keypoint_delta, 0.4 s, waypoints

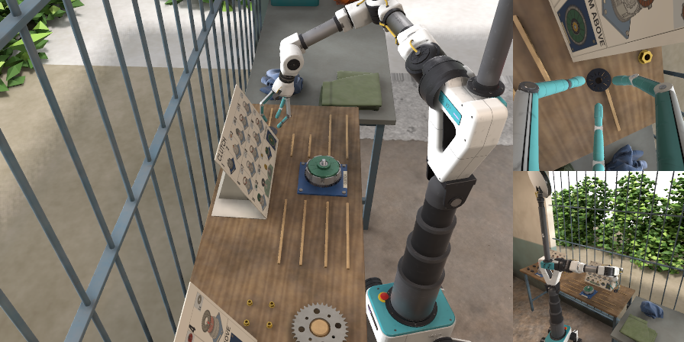R 10 1195 1566, -25 97 4, -56 -17 81, 52, tips 0 -32 199, 28 17 200, -28 16 200. Base. Camera 1257, -4 68 73, 100 5 0

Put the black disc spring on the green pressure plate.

R485544502508500495502501502t500500500i500499500m500501500
